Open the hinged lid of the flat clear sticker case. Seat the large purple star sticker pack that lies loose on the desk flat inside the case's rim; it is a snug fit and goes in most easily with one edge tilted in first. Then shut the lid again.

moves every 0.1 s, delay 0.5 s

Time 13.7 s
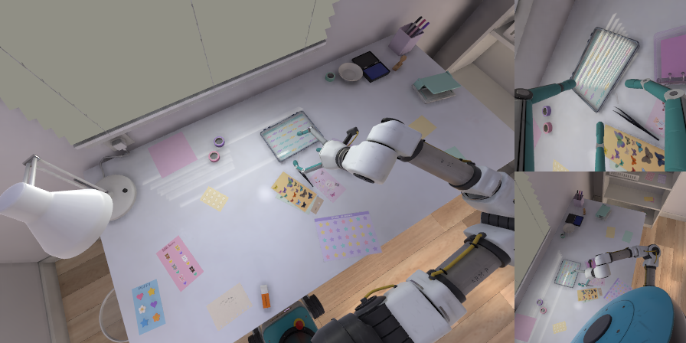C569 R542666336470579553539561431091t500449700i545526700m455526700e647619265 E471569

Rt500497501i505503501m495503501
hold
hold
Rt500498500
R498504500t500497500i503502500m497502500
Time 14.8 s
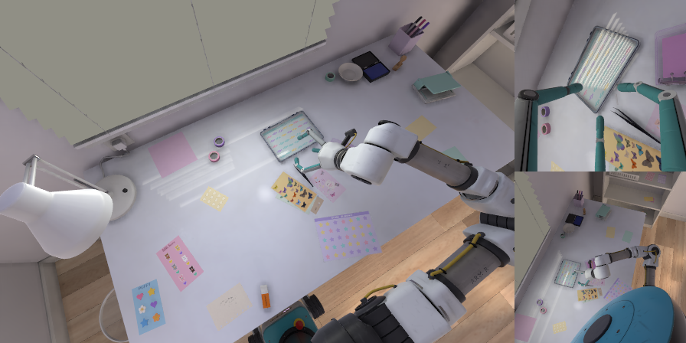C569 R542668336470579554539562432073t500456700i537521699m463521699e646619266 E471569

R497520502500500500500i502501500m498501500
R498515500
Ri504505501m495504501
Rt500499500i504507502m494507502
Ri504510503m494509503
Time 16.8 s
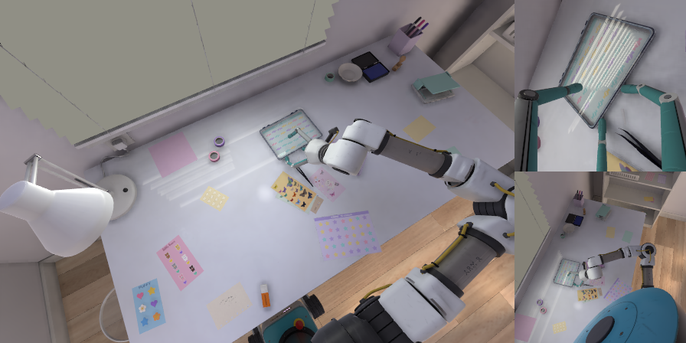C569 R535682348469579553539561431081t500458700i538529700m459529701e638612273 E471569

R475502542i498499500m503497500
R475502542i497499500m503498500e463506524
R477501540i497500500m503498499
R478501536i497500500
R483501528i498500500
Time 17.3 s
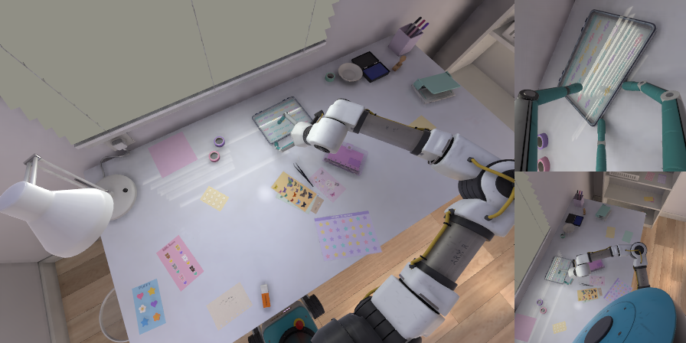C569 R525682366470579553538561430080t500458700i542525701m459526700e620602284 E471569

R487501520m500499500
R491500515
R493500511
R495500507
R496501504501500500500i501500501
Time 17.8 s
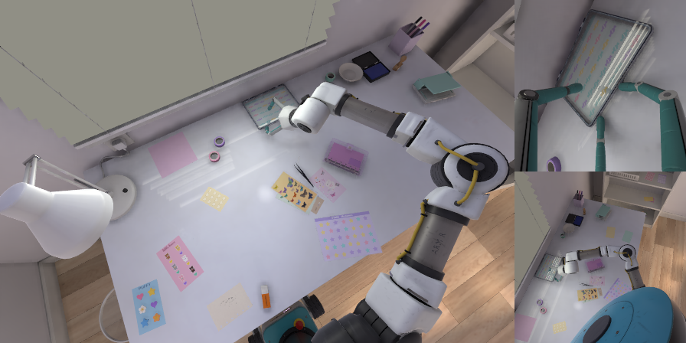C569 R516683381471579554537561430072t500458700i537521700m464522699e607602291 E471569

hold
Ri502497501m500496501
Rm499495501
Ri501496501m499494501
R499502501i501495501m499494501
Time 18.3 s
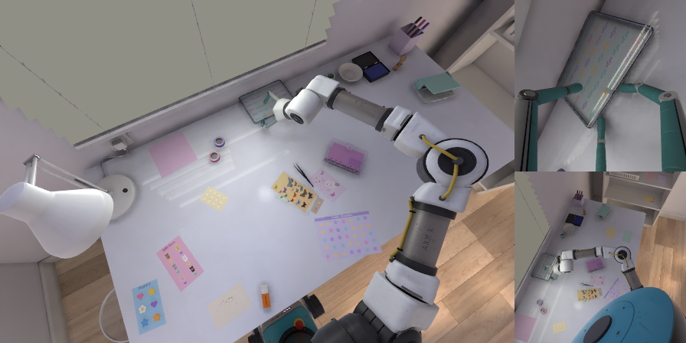C569 R513683387471579554537561430073t500458700i536524699m463524699e603603293 E471569

R500501498m499493501
R503501497i501495501
R505501496501501501500i502495501m498494501
R505500498
R502499501
R499499505i503500501
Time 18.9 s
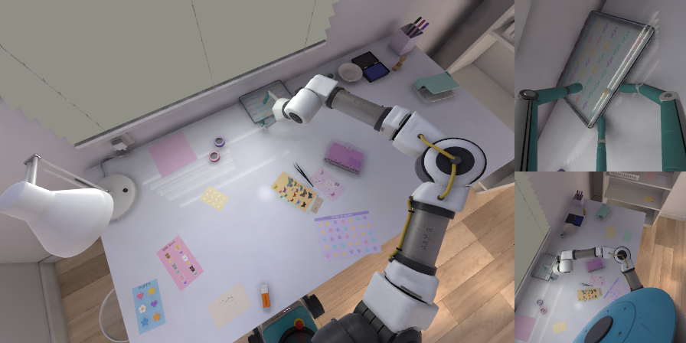C569 R513683387471579554538561430073t500458700i536523699m464523699e603603293 E471569

R497499507i504501500m501499500
R497500507
R497501506i504499500m502497500
R498501505502500499500
R497501504503500497500i504497501m503495500
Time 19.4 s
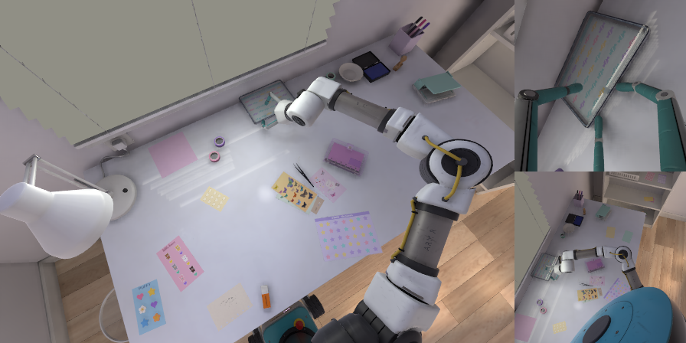C569 R515683385471579554537561430071t500458700i535519700m461519700e604603292 E471569

R497501503504501495500m503494500
R497501502505501494500i505496501m503493500
R497501502505501493500i504495500m503493500
R498500503505501493500i503494500m503493501
R498500504505501494500i503494499
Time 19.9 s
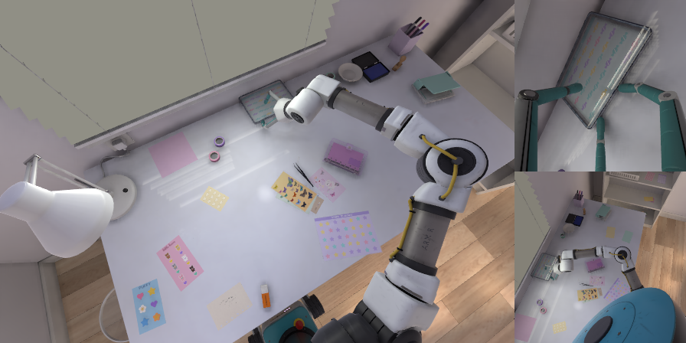C569 R514683387471579554537561430074t500458700i536523699m461524699e603603293 E471569

Ri502494500
R501501502i500497500m503492502
R503501498i499498500m504492502e500502501
R505501496501501500500i498499500
R505501495500501503500i498500499m505493501
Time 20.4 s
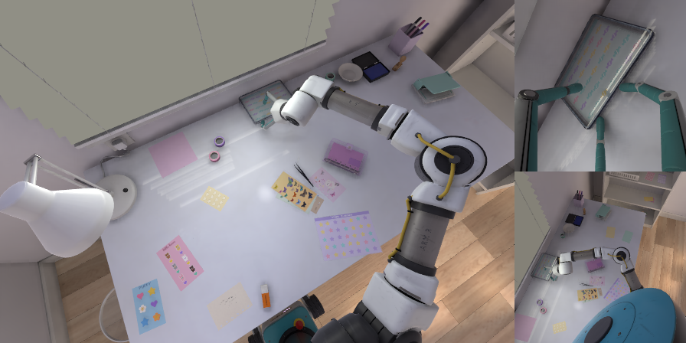C569 R513682387477579557542561433074t500458700i539521700m463523698e598599293 E471569

R505500497498500506500i498502500
R505499499496500508500i498503500m505498500
R504498500496500508500
Rm501501499
Rm498504499
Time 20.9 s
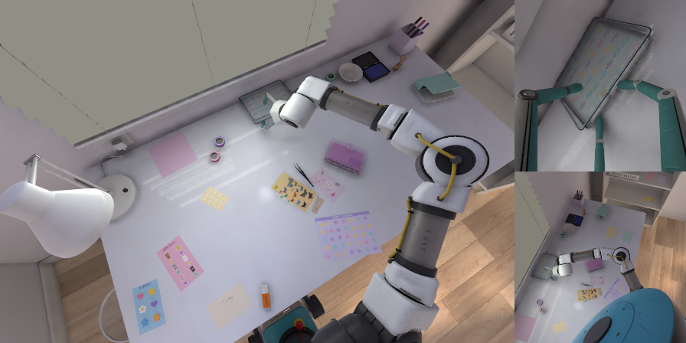C569 R514682385478579558543561434072t500458700i539518700m462518700e600599292 E471569

Rm497505499
Rm497504500
hold
hold
R498500501500499500500
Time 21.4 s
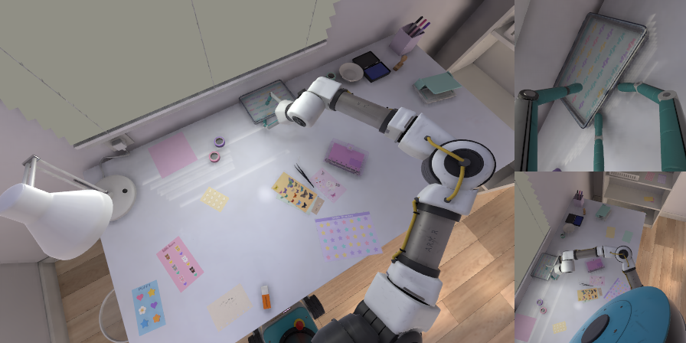C569 R515682384471579554538562431068t500458700i537521700m467516700e606602291 E471569

R497501503
R496501504
R496501504
R496500502501500498500
R496500501502500496500
R496500500504500493500
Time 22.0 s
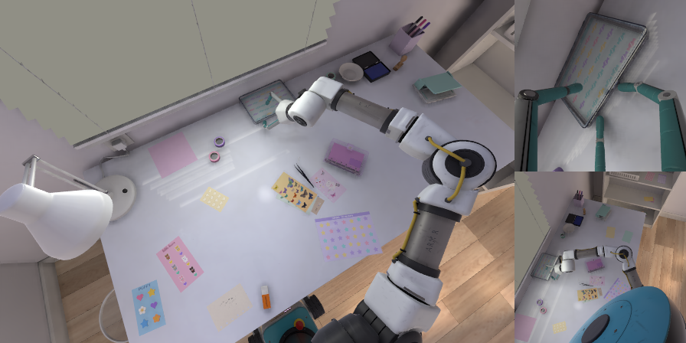C569 R515682385470579554538562431072t500458700i537521700m464521700e605603291 E471569

R496500500506500491500
R496500499506500490500i499497500m498498501
R496500500505500492500i499496500
R498500500504498494500
R500500500502495497500i499496500
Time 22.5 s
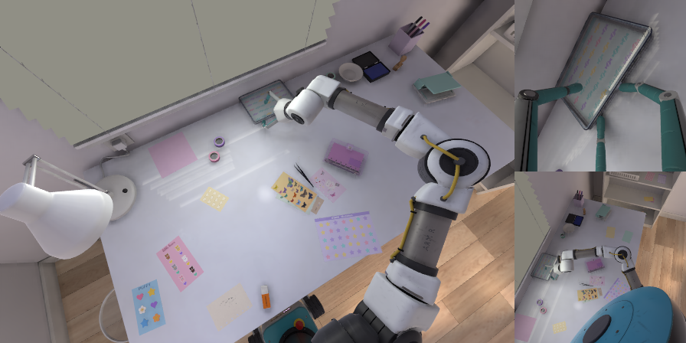C569 R514682386472579554539561431073t500458700i537523700m464522699e602602292 E471569

R502500499501492499500
R503499498500490501500
R503498497500490501500i499499499m498500501
R503497496500491501500
Rm499502501
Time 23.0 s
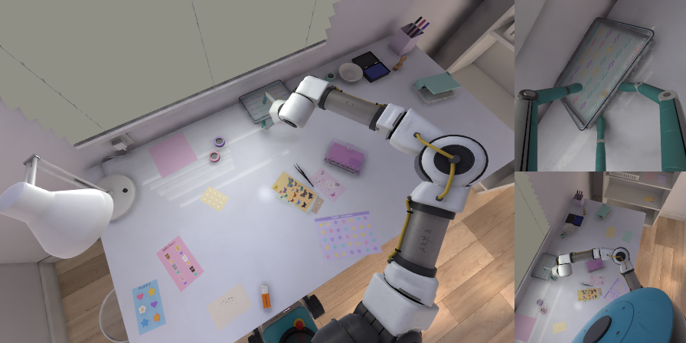C569 R513682386479578558547561436072t500458700i537521700m464522699e598598292 E471569

R500496497
R499491498503499502500m500502500
R499484499505499504500i501500501m501502500
R499478501508500505500i501501500m501501499
R498475502510501506500i500501500m501500499e511500495
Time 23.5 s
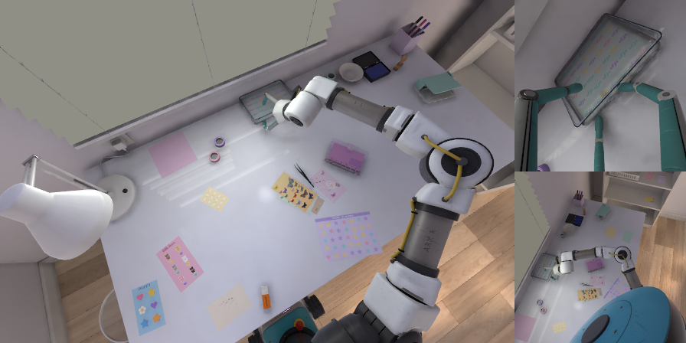C569 R514681385472578555554561441071t500458700i536520699m462519700e603601291 E471569

R497475503511502506500e507498496
R496479504510503506500
R495486507507505503500
R493496508503507501500
R494507511498508500500i501500501
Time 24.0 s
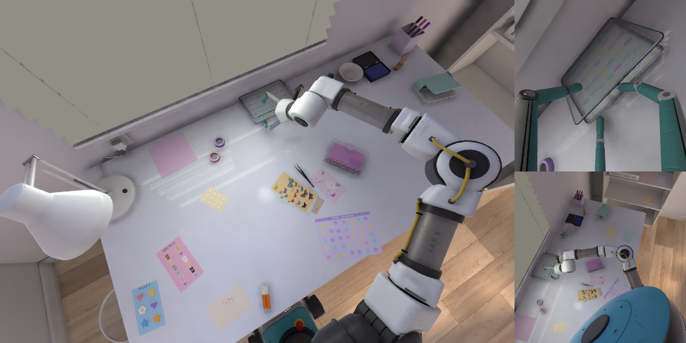C569 R514676385467574559553566446072t500458700i536521699m463522700e607600289 E471569

R498514511493508501500
R504520511490507503500
R508522509488505505500
R509522506488503505500i499500499
R509518504490501505500
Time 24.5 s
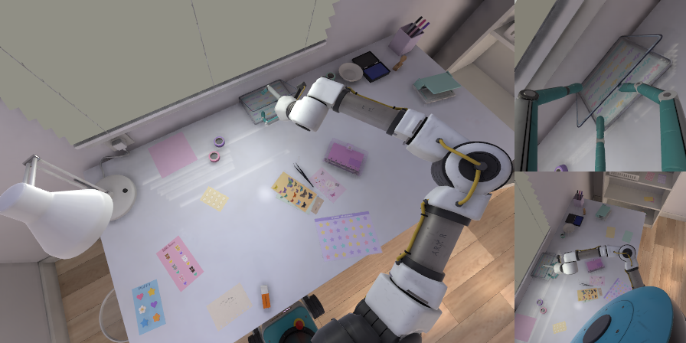C569 R512671389467566568546574451072t500458700i536521699m463521699e605598289 E471569

hold
R502504500497500502500
hold
hold
hold
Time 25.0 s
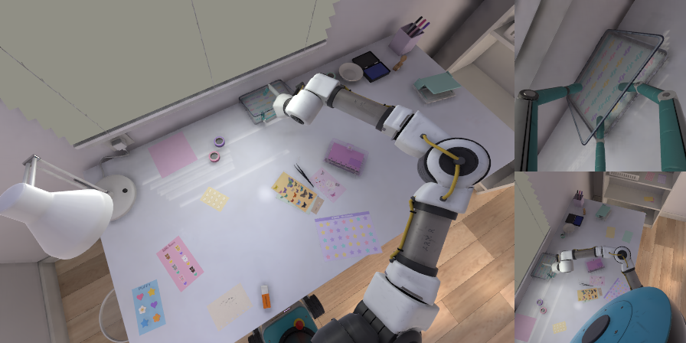C569 R514679393469574560538568437072t500458700i536522700m463521699e603604293 E471569

R503499492499500499500
R508499484i501499500
R515499472i501500501
R520499462
R523499456499500500500e535501483
R524499453i500501500e538504481
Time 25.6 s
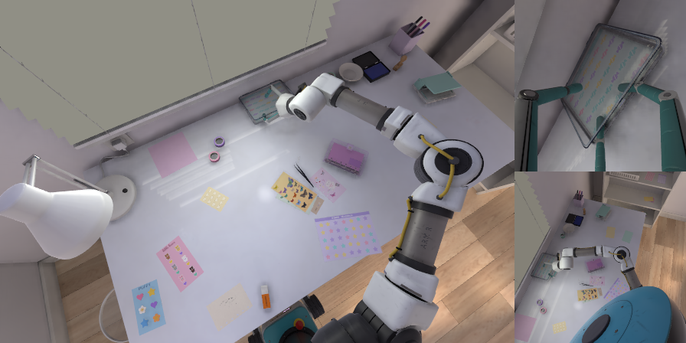C569 R515682393468575557536566434072t500458700i536522699m463521699e604606293 E471569

R525499453
R525499453
R525499453i500502500
R525499453
R524499453i500502500
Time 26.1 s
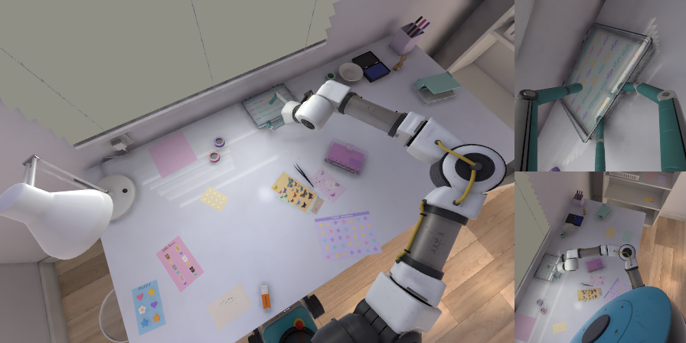C569 R521682381468576557537565434072t500458700i537520700m464521699e616604287 E471569

R524499453i500503500m500500501
R524499454
R522498458
R514493473i501502500
R504485490
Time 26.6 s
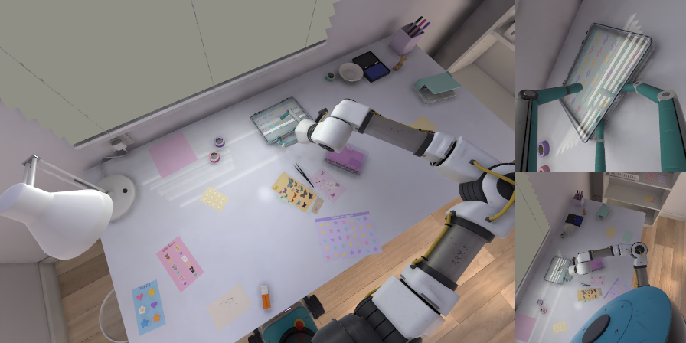C569 R532682363468576557537565433071t500458700i536520700m463521699e632608277 E471569

R496471504502500500500e496494502
R492458512504500501500i500499500m500500499
R489449518507500504500
R486445523510500506500
R482447530513500507500
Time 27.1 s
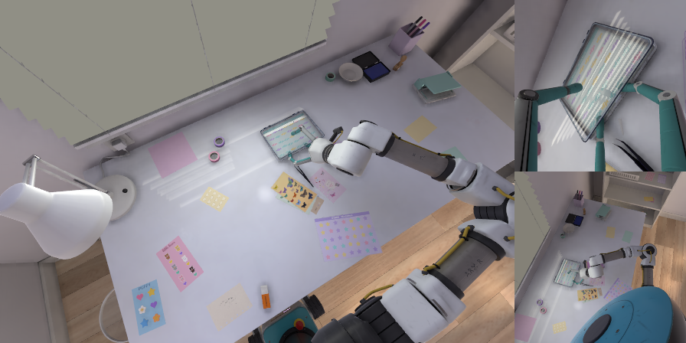C569 R540681347468576556537565433072t500458700i537522700m463521700e644618269 E471569

R479451536514500508500
R476460542514500507500
R473468546513500507500
R473478547512500506500
R474487544510500505500
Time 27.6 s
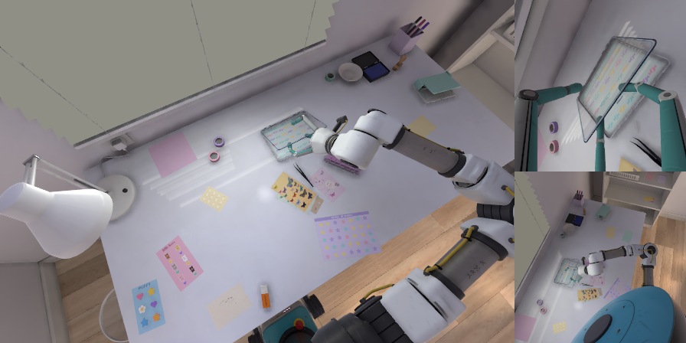C569 R536664354465570562534571438073t500458700i537522700m463522699e641612270 E471569

R481493532
R489496517503500502500
R505493489498500500500
R519490464495500498500e524514486
R529487446492500496500e535520478
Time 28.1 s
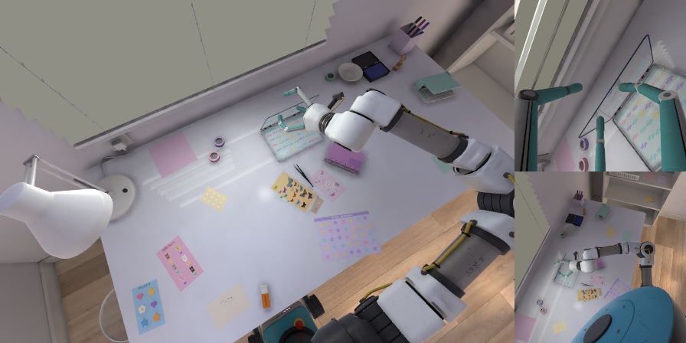C569 R526650373459555573527583452073t500458700i537522700m463521699e631602275 E471569

R532486439491500495500e536525477
R529488444491500495500
R523491453493500495500
R515494469495500497500
hold
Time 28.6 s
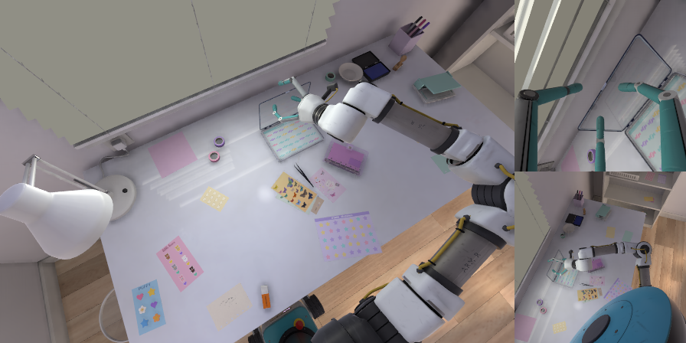C569 R526647373459555573526584452072t500458700i537522700m463522699e634604273 E471569

hold
hold
hold
hold
R500496498
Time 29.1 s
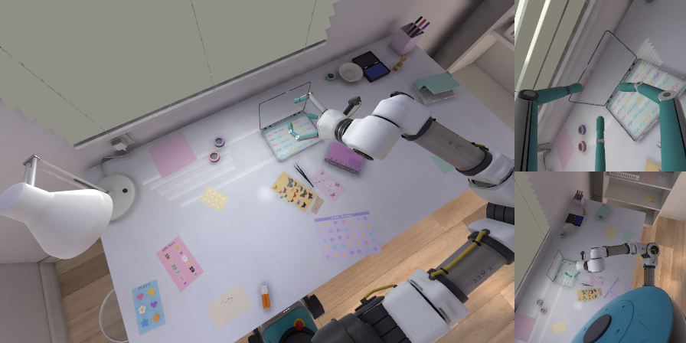C569 R536644355462563568530577445072t500458700i537522700m463521699e643610267 E471569

R500491497e500491497
R500483497501500500500e500479493
R500475496e500466489
R501470496e499459488
R501466497e498453487
R500464498e497451487
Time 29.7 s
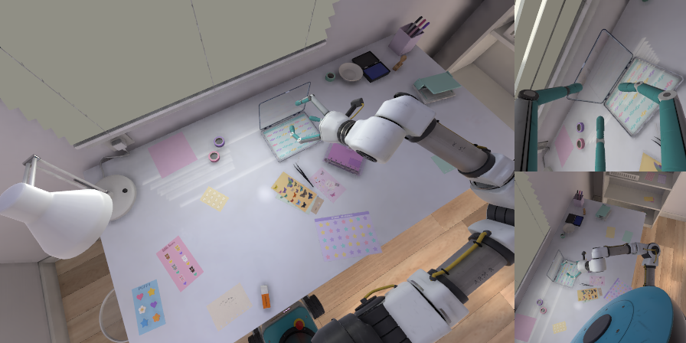C569 R536644354463564567531577444072t500458700i537522700m463521699e643610266 E471569

R500466498501500500500e496453488
R500469498e496456489
R500471499e497459490
R500470498e496459491
R499470498e495459491
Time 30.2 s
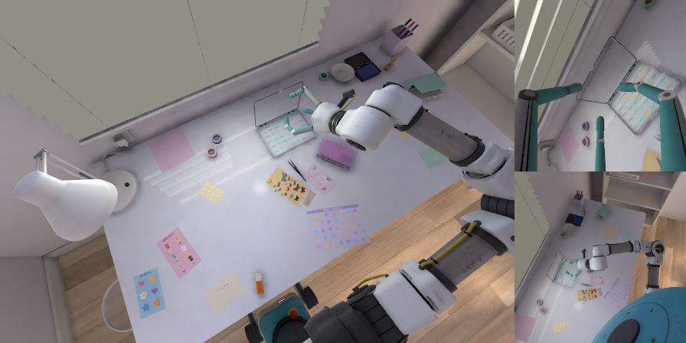C569 R530645365463563568530577444072t500458700i537522700m463521699e636604273 E471569

R499473499e495462493
R499474499e495463493
R499474499e495465494
R500473499e495465494
R499473498e495465494
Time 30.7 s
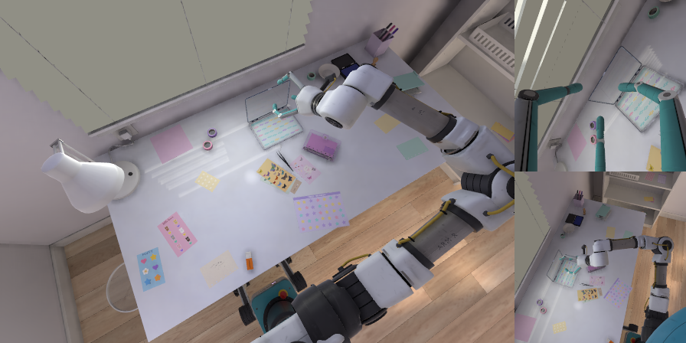C569 R521647381462563568530578445072t500458700i537522700m463521699e625601285 E471569

R500473499e495465495
R499472499e494465495
R499473499e494466496
R499473500e494466496
R499473499499500500500e494466496
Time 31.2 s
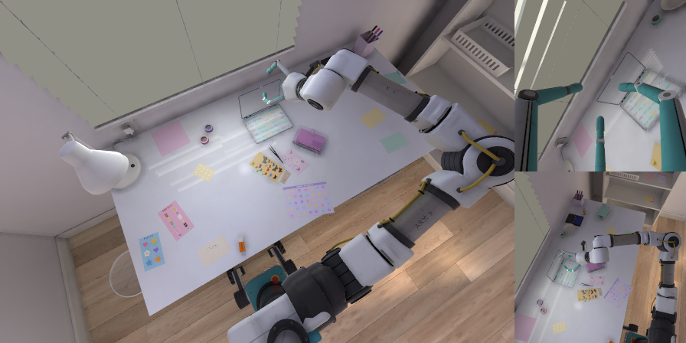C569 R513651396463563568530578445072t500458700i537522700m463521699e614598296 E471569

R499473499e494466496
R499473499e493467497
R499476500e493468498
R499481500e493469499
R499487500500500499500e493475499
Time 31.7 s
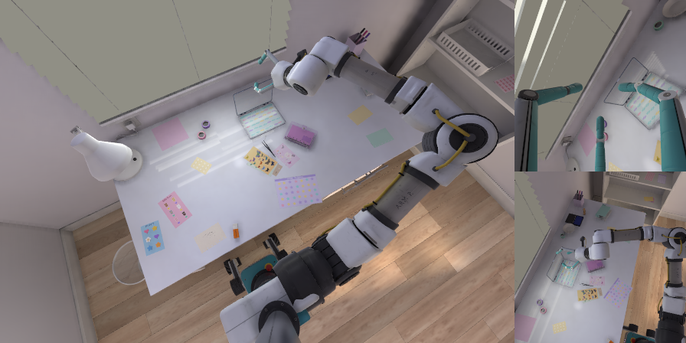C569 R506653410463563568530578445072t500458700i537522700m463521699e604596307 E471569

Re494485500
R499498499
hold
hold
hold
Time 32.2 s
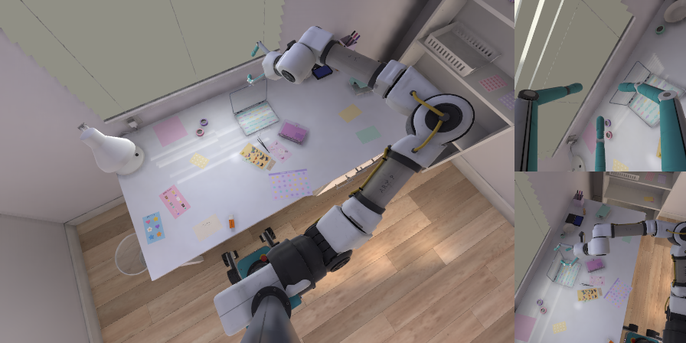C569 R499656422463564567530577444072t500458700i537522700m463521699e594594317 E471569

R499497498 B498501500
B491506500
B481513500
B471521500
B462528500
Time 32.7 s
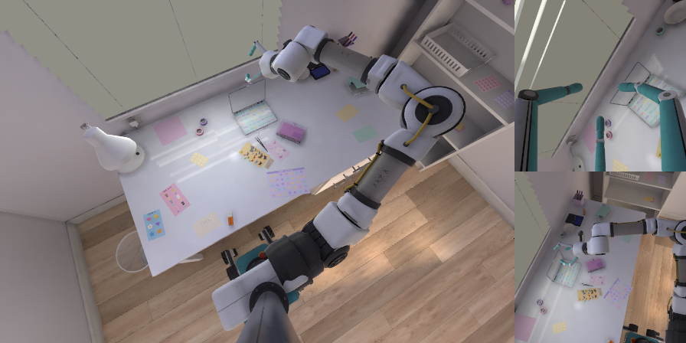C569 R498658424463564567531577444072t500458700i537522700m463521699e592594318 E471569

B454533500
B449537500
B446538500
B444539500
B444538500
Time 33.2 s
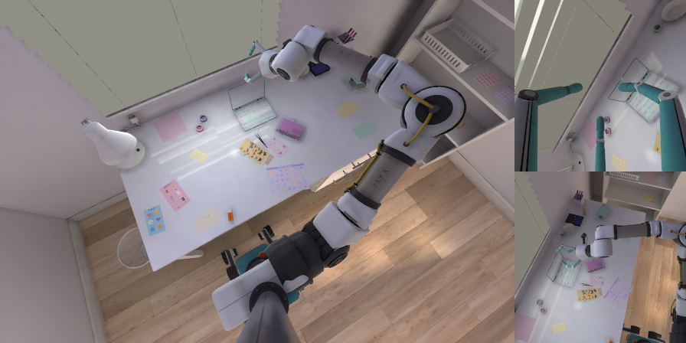C569 R497658423463564567531577444072t500458700i537522700m463521699e589593313 E471569

B447537500
B452533500
B459529500
B467523500
B477517500
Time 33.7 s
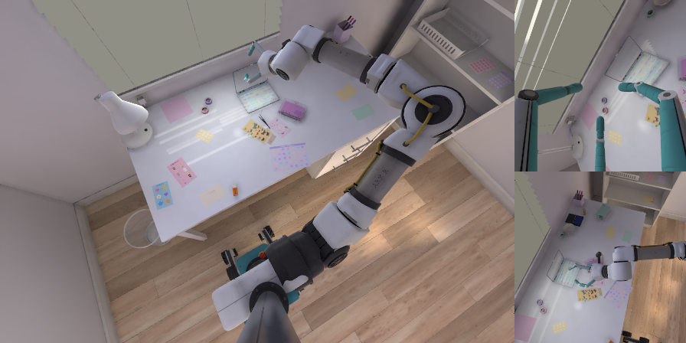C569 R497657423463564567531577444072t500458700i537522700m463521699e591593318 E471569

B487510500
hold
hold
hold
hold
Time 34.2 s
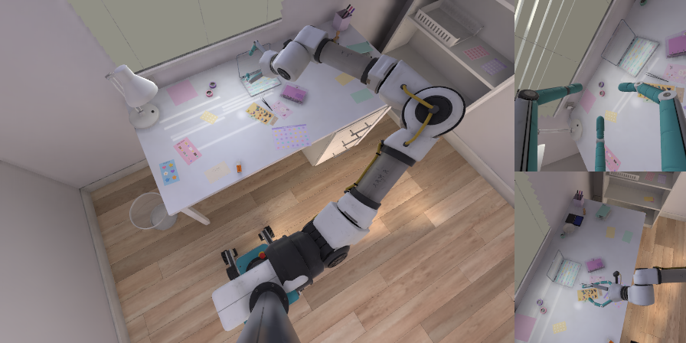C568 R499657425463564567531577444072t500458700i537522700m463521699e593594318 E471569

R498496496500499500500
hold
hold
R499498498500500500500
hold
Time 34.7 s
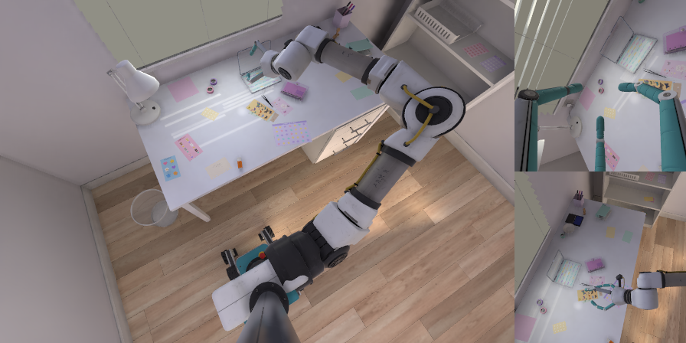C569 R499658424463564567531577444072t500458700i537522700m463521699e593594318 E471569

hold
R507511498500502500500
R514523499499503500500
R519533499499504500500
R520534500499504499500
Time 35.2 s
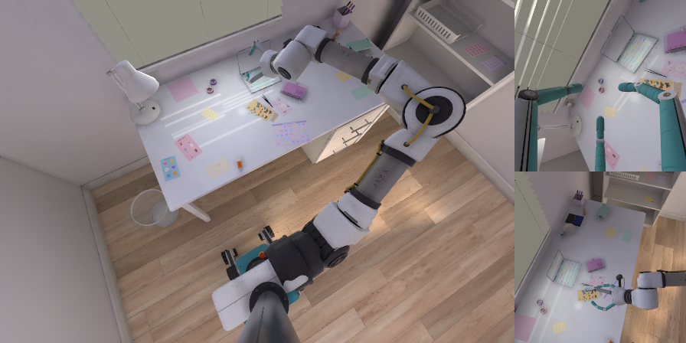C569 R498657424463564567531577444072t500458700i537522700m463521699e592594318 E471569

R519534499499505499500
R519532499499505499500
R519532499499505499500
R519533499499505499500
R519533500499505500500
R519533499499505500500
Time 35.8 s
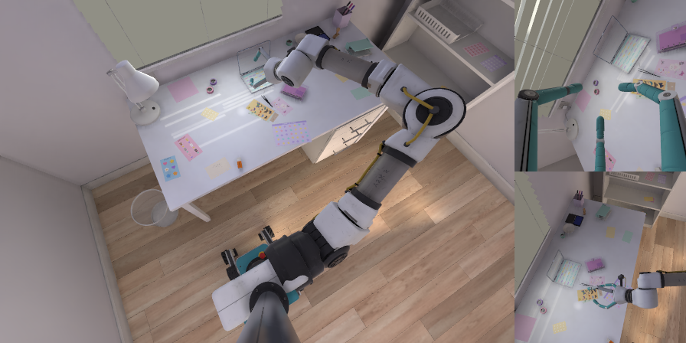C569 R504667424466565568529576442072t500458700i537522700m463521699e594595318 E471569

R519533499499504500500
R519532499499504499500
R519533499499504499500
R519533499499505499500
R519533499499505499500
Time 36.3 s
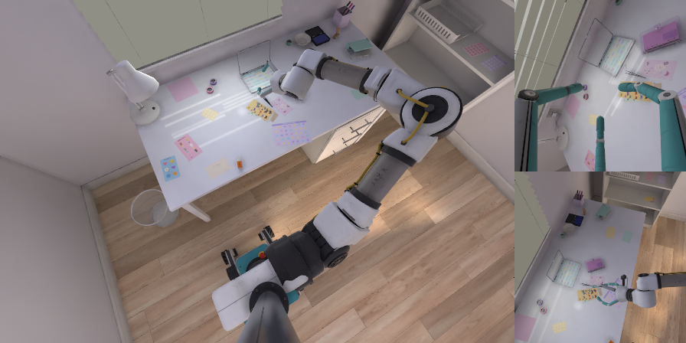C569 R512681425471566569525575439072t500458700i537522700m463521699e593596319 E471569

R519533499499505499500
R519533499499505499500
R519533500499505500500
R519533500499505500500
R519533500499505500500
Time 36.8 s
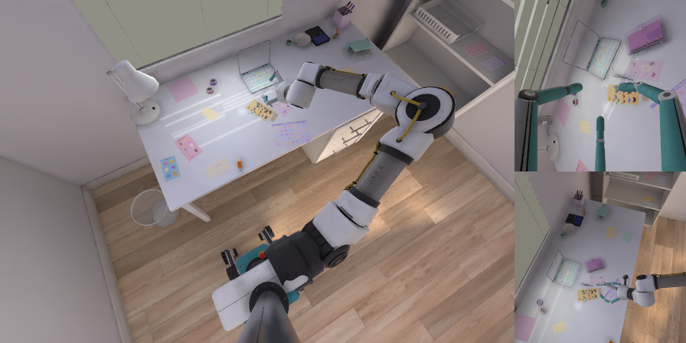C569 R520694425475567569522574437072t500458700i537522700m463521699e593598321 E471569

R520532500500505499500
R520533499500504499500
R519532499499504499500e506523508
R519532499499504500500e504522508
R519532500499505500500
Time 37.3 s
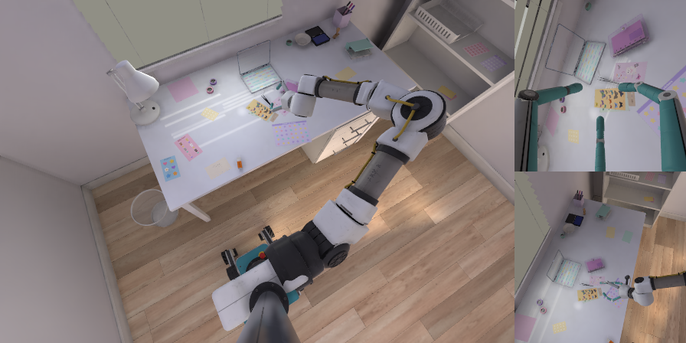C569 R529709426480569570518573434072t500458700i537522700m463521699e596607325 E471569

R519532500499505500500
R520534500499505499500
R520533499499505499500
R514525499
hold
